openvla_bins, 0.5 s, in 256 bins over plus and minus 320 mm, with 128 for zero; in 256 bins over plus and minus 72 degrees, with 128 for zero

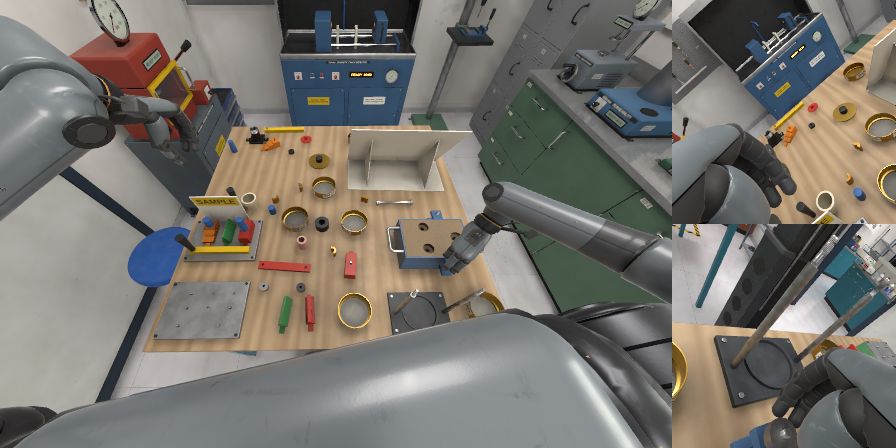R 362 116 677, -1 54 84, -76 54 -36, 31, tips 17 23 123, 26 71 125, 6 72 124, -13 40 64. L -309 -147 457, 0 54 84, -6 84 -54, 26, tips 16 -25 124, 25 -68 124, 6 -68 125, -13 -40 67. Base. Head -11 57. Camera 1588, 0 -55 -84

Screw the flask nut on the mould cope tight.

128 128 128 129 96 80 23 128 131 128 128 125 128 128 126 128 128 128 128 128 128 128 128 128 128 70 128 128 128 128 128 128 128 128 128 128 128 128 128 128 128 128 128
